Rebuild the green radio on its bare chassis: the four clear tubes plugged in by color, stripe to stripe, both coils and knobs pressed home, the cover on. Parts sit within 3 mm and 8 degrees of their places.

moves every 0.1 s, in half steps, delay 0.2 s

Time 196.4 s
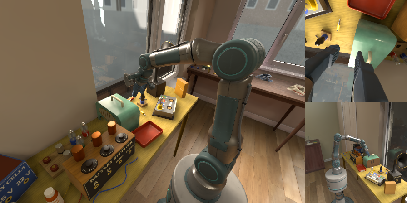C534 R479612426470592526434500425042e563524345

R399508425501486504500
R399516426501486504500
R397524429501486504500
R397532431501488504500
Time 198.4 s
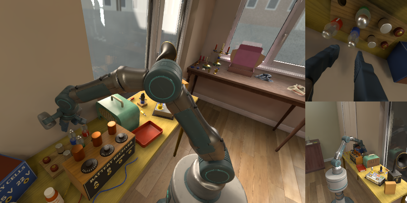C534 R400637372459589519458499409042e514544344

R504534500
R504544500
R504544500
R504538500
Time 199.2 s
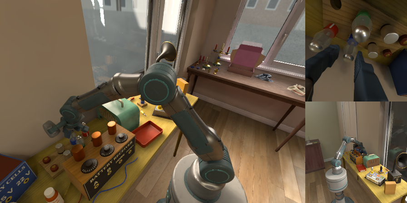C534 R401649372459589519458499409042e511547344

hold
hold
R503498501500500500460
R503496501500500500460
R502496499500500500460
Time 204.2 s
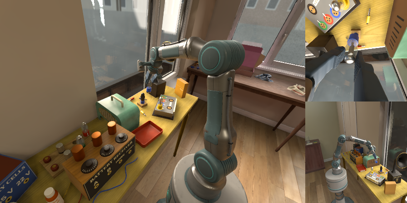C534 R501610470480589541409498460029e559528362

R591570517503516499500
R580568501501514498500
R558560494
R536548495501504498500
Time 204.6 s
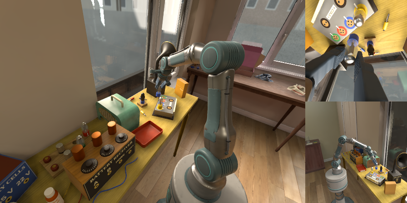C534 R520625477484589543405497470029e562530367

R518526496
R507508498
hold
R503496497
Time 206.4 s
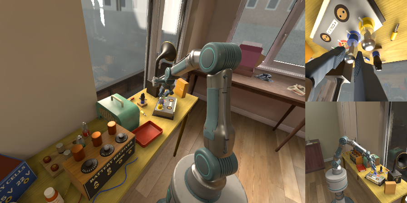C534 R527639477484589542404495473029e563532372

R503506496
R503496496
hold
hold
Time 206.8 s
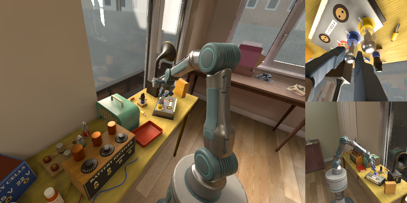C534 R527641477484589543404495473028e563532373

hold
hold
hold
R505504497
R505510497
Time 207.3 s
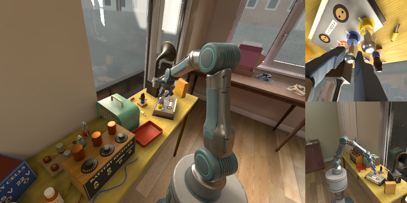C534 R527640477484589542404495473028e563532373

R503514496
R502520498
hold
R503518496
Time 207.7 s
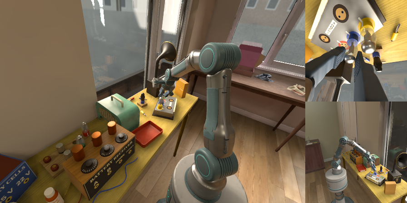C534 R527641477483589543404495473028e563532373

R503512496
R503506496
R503500496
R503494496
hold
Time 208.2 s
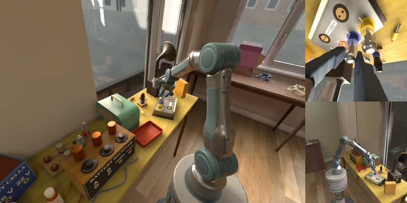C534 R527641477483589543404495473028e563532373

hold
R503492496
hold
hold
R503496496500500500500
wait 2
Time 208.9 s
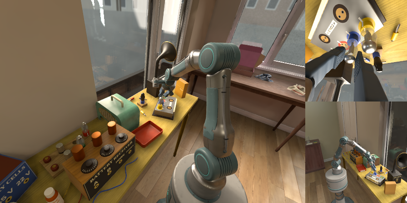C534 R527641477483589542404494474028e563532373

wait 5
R502496498500500500510
R502496498500500500509
hold
hold
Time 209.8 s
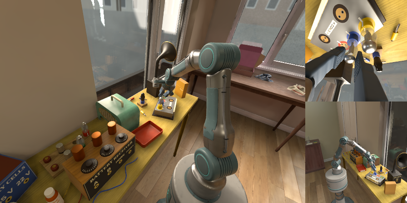C534 R527641477483589542404494474028e563532373

R503498496
R501494496500500498500
R499486496
R499464496
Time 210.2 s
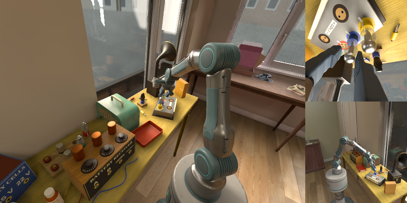C534 R527641477483589542404494474037e563532373

R495442493
R481420482502498498500
R459412469502494498500
R435418451500490498500
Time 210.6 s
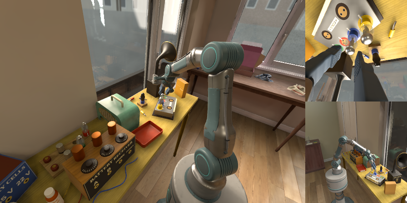C534 R526633476484589542404495473037e563531370

R416434437500488500500
R405450428500488500500
R403460424500488500500
R402468423500486500500
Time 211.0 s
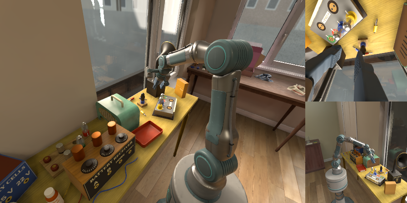C534 R511617466482589542406496467037e563527360

R402470422500484500509
R400474420500484500500
R399476419500484500500
R398484421500484500500
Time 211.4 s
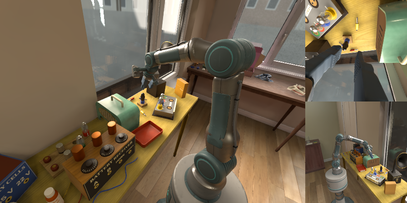C534 R491611450479589540409498458042e560526352

R399490421500484500500
R397498420500484500500
R398506420499484502500
R399514421499484502500
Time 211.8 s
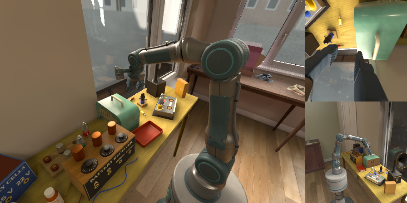C534 R469608434476589538414499448046e556526349

R400522422500484500500
R400530423500484500500
R401536426502484501500
R402540427502486501500
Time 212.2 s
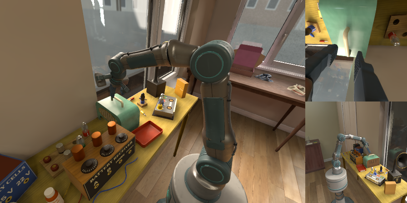C534 R448612418472589536421500439046e547528349

R404544428500486500500
R405550430499486501500
R408554434499486501500
R420558442501488501500
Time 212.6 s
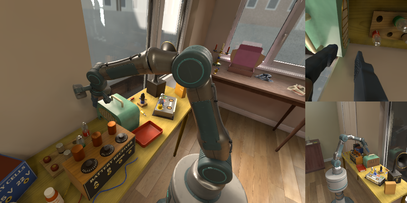C534 R428621402470589533427501432046e534533348

R430560450501490501500
R451554463
R468540475498496501500
R488520489
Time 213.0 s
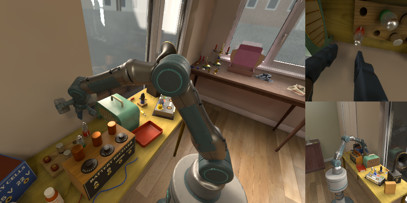C534 R411633391467589532433501426046e520540347

R497504497
hold
hold
R501516502
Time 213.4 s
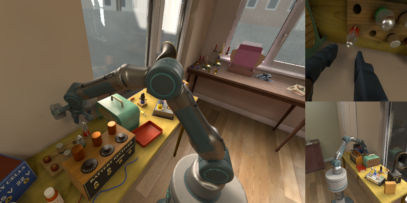C534 R408638389467589531433501425046e516543347

R503534503498500501500
R505550503
R504552502
R503554500
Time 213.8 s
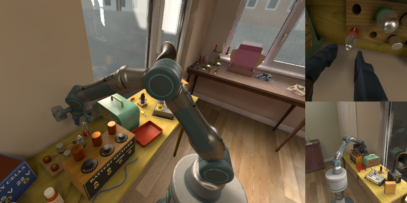C534 R408642389466589530433500425046e514544348

R503550500
R504542499
R503528500
R504514502
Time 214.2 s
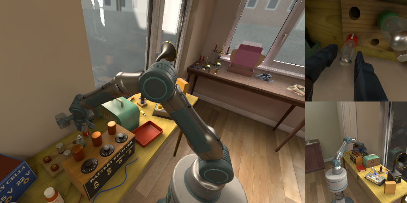C534 R408654389466589530433500425046e511548349

R507504505
hold
hold
hold
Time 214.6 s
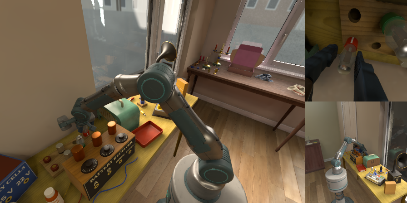C534 R409657390466589530433500425046e510549350

R502496499500500500460
R502496499500500500460
R503496500500500500460
R503498500500500500464
hold
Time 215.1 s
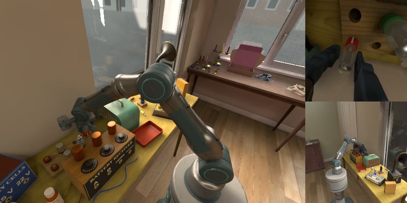C534 R409657390466589530433500425035e510549350

hold
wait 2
R502474499
R504446499
R514416507
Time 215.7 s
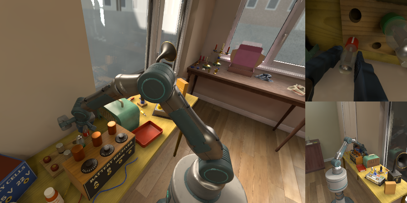C534 R409657390466589530433500425034e510549350

R526402517500498500500
R536394529498496501500
R547394539498494501500
R557400548500494500500
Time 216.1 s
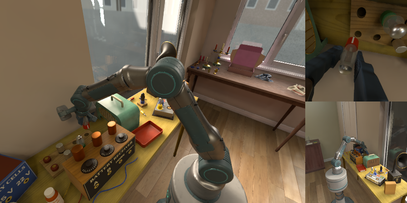C534 R412640392466589530434500425034e516543349

R564408553502494499500
R569414557502494499500
R572418560500492500500
R575422563500492500500
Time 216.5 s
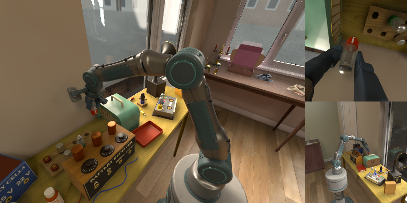C534 R424620403464589528438499422034e530535350

R576428566499492498500
R579438569500494497500
R585450572502494499500
R588466575500492500500
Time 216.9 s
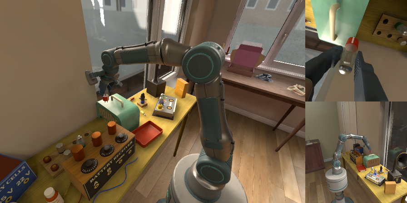C534 R439605416462589525443499418034e542530351

R592480578500492500500
R592494580502492499500
R592504578502492499500
R591516577502492499500
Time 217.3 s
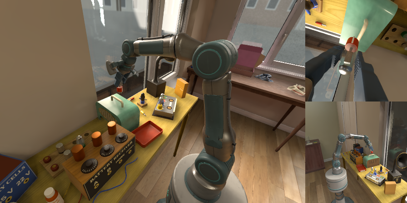C534 R457599433460589523447499415034e551528353

R590524576502492499500
R588532576500492500500
R587536573500492500500
R585542572501492497500
